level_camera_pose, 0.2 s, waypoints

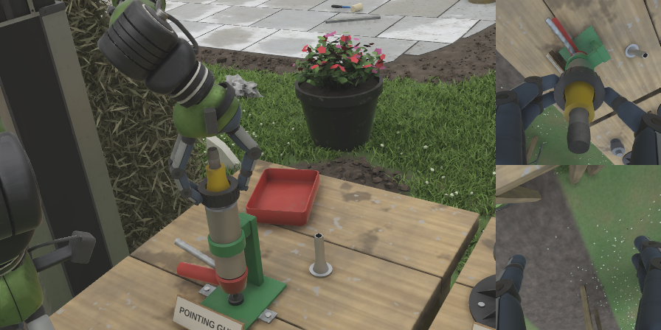R -243 415 373, 5 100 -7, 61 -8 -79, 126, tips 0 -75 146, 12 74 147, -12 74 147. L -89 415 695, -1 100 -1, 97 1 22, 50, tips 0 36 145, 12 -31 146, -12 -31 146. Camera 640, -5 48 87, 99 11 0
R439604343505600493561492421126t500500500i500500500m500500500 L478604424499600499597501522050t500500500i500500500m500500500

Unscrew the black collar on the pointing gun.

L478603424500600500569500573036t500492499i500506499m500506499
